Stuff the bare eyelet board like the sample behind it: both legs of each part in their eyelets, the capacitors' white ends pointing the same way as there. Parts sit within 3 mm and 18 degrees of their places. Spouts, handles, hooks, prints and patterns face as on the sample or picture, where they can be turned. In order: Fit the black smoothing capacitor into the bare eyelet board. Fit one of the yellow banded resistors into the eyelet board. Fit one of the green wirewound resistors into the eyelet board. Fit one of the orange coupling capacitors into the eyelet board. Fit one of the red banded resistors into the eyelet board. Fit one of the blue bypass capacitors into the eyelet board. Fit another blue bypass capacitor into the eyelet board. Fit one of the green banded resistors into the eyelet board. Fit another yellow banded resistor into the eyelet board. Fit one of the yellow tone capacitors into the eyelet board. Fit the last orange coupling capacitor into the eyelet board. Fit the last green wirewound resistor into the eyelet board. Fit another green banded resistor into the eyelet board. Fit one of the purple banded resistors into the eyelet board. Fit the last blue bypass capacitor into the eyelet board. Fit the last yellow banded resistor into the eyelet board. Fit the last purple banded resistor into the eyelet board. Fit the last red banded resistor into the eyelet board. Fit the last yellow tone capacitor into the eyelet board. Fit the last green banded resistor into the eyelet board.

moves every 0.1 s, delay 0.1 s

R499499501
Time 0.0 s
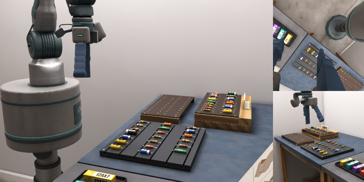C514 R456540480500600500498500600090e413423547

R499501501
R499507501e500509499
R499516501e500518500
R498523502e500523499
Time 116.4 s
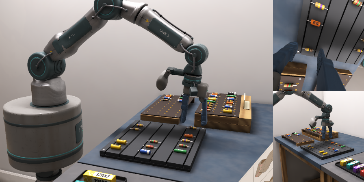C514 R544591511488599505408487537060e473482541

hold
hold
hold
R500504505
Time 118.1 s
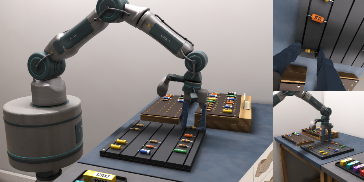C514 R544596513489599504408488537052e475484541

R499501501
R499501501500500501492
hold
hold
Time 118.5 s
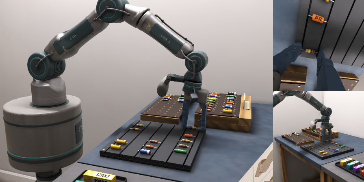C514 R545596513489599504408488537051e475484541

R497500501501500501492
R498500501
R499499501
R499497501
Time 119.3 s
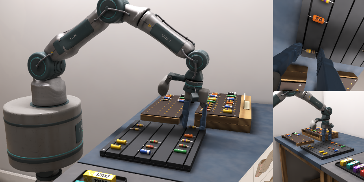C514 R545595513488599505408487537049e475484541

R499486501
R499483505
R499480513
R499480525
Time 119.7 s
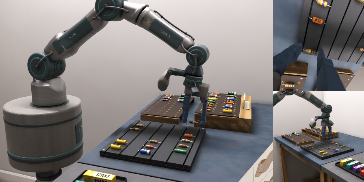C514 R545589514488599505408487537049e473480543

R499482537
R498486547
R498489551
R498492552
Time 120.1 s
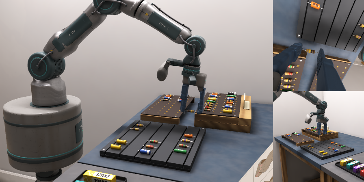C514 R545583527488599505408487537049e471475550

R499494552
R498497552
R498498552
R498500552
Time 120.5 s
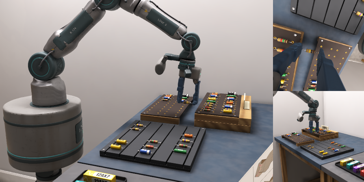C514 R545581552488599504408487537049e469471563

R498501552
R498504552
R499506552
R499509548
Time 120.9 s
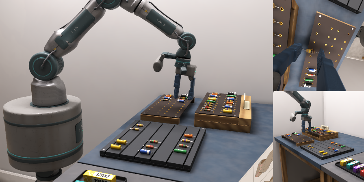C514 R544582574488599504408487537049e469470573

R499512541500500499500
R498513530
R498513518
R499510508
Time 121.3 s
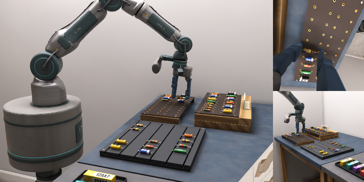C514 R544588590489599504408488537049e471473580

hold
R499500500
hold
hold
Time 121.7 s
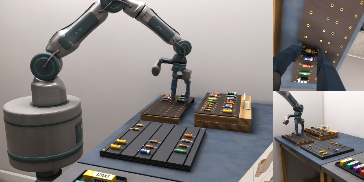C514 R544590591489599504408488537049e472473580

hold
hold
R499498499
hold
R499499499
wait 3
R499501500
R499503500500501500500
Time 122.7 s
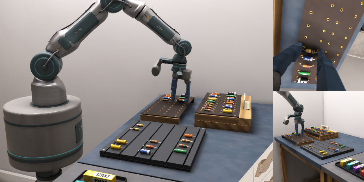C514 R544590591489599504408488537049e472473580

R499504500
R499504500
R499504500
R499504500
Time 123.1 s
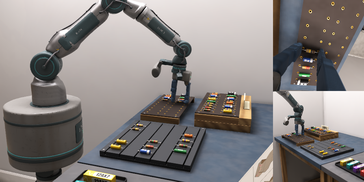C514 R544593591489599504408488538049e473474580

R499503500
R499502499
hold
hold
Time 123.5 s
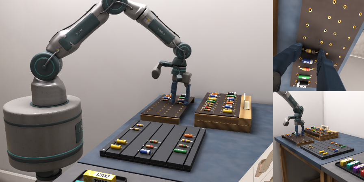C514 R544594591489599504408488538049e473475580

R499499500500501500510
R499499500500501500507
hold
hold
R499497499
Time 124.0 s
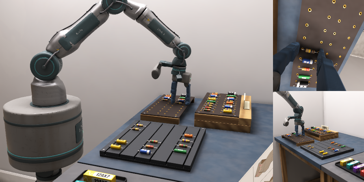C514 R544594591489599504408488538056e473475580

R499490498
R496481495
R488478483
R480479469
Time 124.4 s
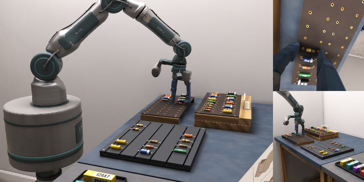C514 R543589590489599504408488538056e470471578

R474483458
R472487454
R471491452500499501500
R470492452
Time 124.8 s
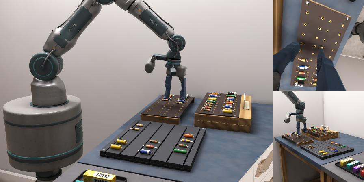C514 R533583572489599505408488538056e461463569

R470494452
R470495452
R470496452
R470497452
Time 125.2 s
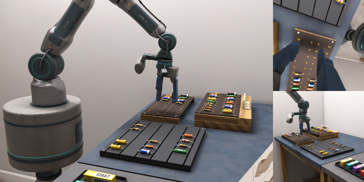C514 R520581552489599505408488537056e452457561

R470498452
R470499453
R470500453
R471500452
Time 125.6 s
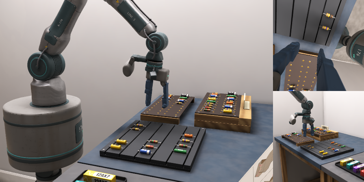C514 R508581531489599505408488537056e446455552

R471501452
R470502453
R470503453
R471504453
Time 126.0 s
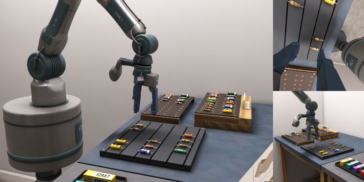C514 R496582511489599506408488537056e441455544

R471505452
R471507453499499501500
R473510457
R478513464
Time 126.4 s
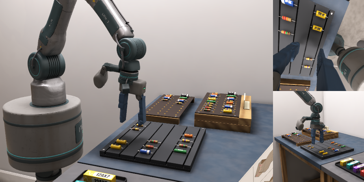C514 R485584493488599506408487537056e438456536

R485513475
R490512486
R496507494
R498503499
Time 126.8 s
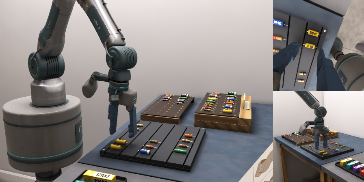C514 R478590481488599505408487537056e438460529

hold
hold
hold
hold
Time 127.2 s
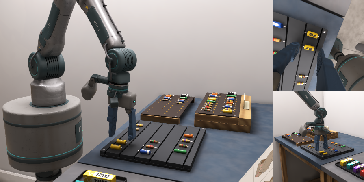C514 R478591481488599505408487537056e439460528

hold
hold
R499498502
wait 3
R499505499
R499511497
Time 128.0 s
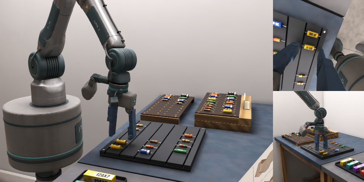C514 R478591481488599505408487537056e439460528

R499513498
R499510500
R499505501
R499502501
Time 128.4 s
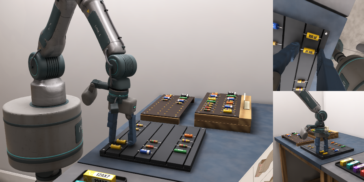C514 R478596480488599505408487537056e441463525

R499501501
hold
hold
R499501501500500501488
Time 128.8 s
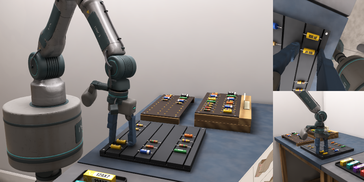C514 R478596480489599504408488537056e441463525

hold
hold
hold
hold
hold
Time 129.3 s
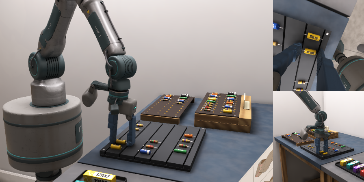C514 R478596480489599504408488537050e441463525

R498500502501500501493
R499499501
R500496501
R500491501
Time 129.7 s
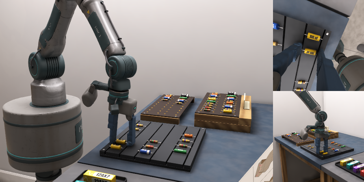C514 R478596480488599505408487537050e441463525

R499486501
R499483501
R501481505
R504480513
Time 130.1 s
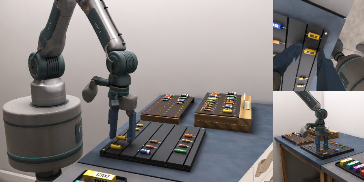C514 R478591480488599505408487537050e439460528

R509481525
R513483538
R516486546
R518489549
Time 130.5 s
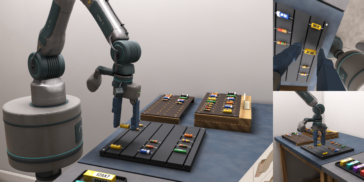C514 R483584492488599504408487537050e438455538

R519492550
R519494550
R518495550
R519495551
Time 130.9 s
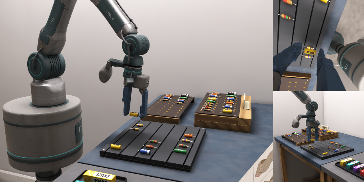C514 R491581513487599504408487537050e439452548

R519497551
R519498551
R519498550
R519498551
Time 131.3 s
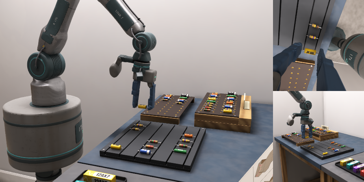C514 R500580534487599504408487537050e441452557

R519499551501500499500
R520500551
R520501550
R519503550
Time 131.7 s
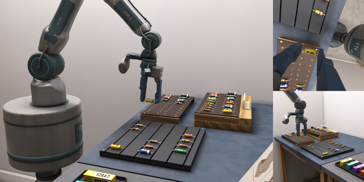C514 R508580555488599504408487537050e446453565

R519504550
R519504550
R519505550
R519507550
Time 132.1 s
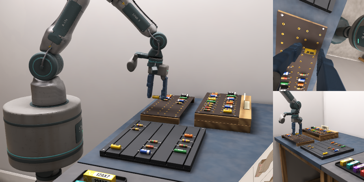C514 R516582576488599504408487537050e452456574

R518510547501500499500
R517512541
R513513531
R508513519
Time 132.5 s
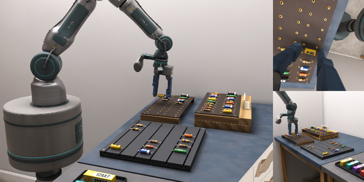C514 R524586595488599504408487537050e459462582

R503510509
R500504503
hold
hold
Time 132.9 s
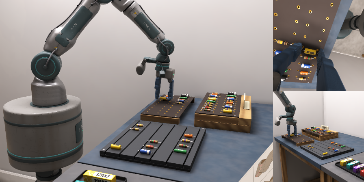C514 R525590599488599505408488536050e461464583

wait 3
R499499499
R499500498
hold
hold
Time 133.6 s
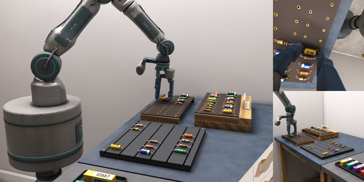C514 R525590599488599505408488536050e461464583

hold
R500499500
R500501500
R500503499
R499504499
R499504499
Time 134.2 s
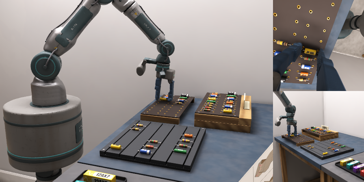C514 R526592598488599505408488536050e462465583

R499503500
R499503500
R499502500
R499502499
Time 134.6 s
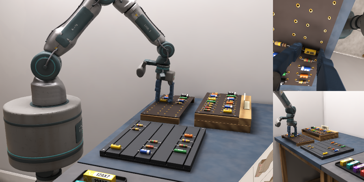C514 R526593599489599505408488536050e463465583

hold
hold
R499499499500500500510
R499499500500500500506
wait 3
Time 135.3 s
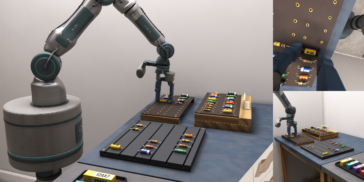C514 R526594599489599505408488536050e463465584

R499499499
hold
hold
R499497499
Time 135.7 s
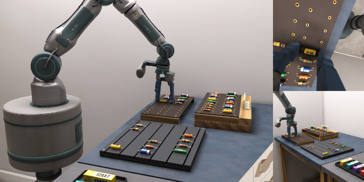C514 R526594599489599505408488536056e463465583

R500490498
R500481494
R501477480
R502477464500500500503
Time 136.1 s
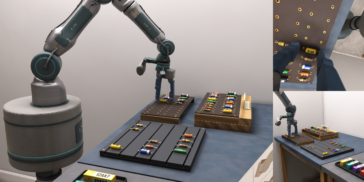C514 R526588595489599505408488536056e460463581

R504482451
R505486445
R505491443
R505493444
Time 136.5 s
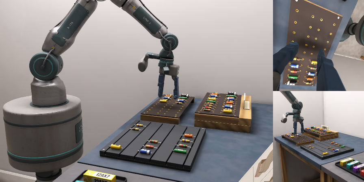C514 R528582573489599505408488536059e458461571

R504495444
R505496444
R505497443
R505498443
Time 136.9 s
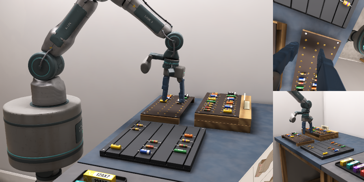C514 R531580549488599506408487536059e460463560

R504500444
R505501444
R505502444
R505504445
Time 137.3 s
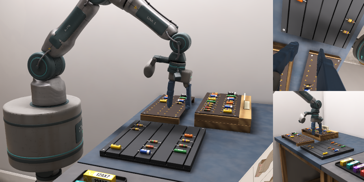C514 R533581524488599506408487536059e463468549

R505506445
R505508446
R504511451499501500500
R503513458
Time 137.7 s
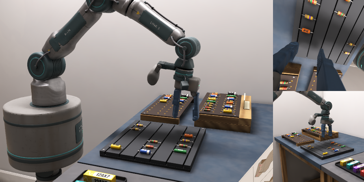C514 R535585501488599506408487537059e467477537

R502514471499500500500
R501513484
R500507494
R499502500
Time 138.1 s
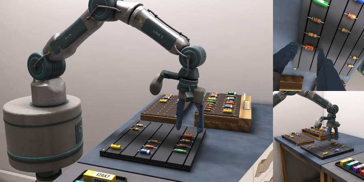C514 R536591492488599505408487537059e470483531

hold
hold
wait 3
R499498502
hold
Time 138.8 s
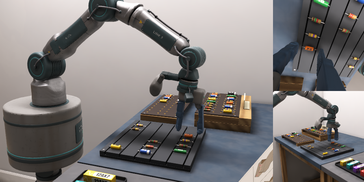C514 R536591493488599505408487537059e470483532

R499498502
hold
hold
R499504500
R499510499
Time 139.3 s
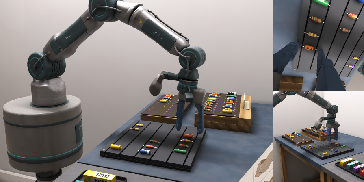C514 R536591493488599505408487537059e470483532

R499512499
R499510500
R499506501
R499502501
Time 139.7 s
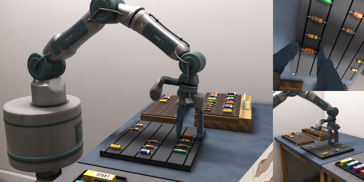C514 R536596492488599505408487537059e471485531

hold
hold
R499499501500500500486
hold
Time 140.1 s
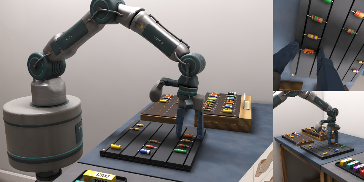C514 R536596492488599505408487537059e471485531

hold
hold
R497500502
hold
R497499502500500501493
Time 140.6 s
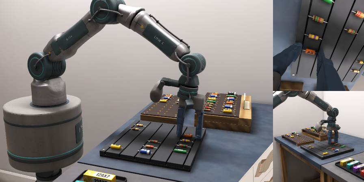C514 R537596492489599505408488537050e471485531

R498498502
R500497501500500501504
R500493501
R499488501
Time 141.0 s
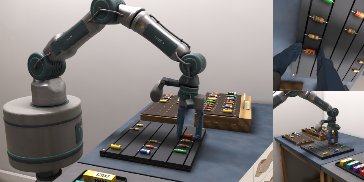C514 R537596492488599504408487537050e471486531

R499484501
R499482502
R500480509
R500478518
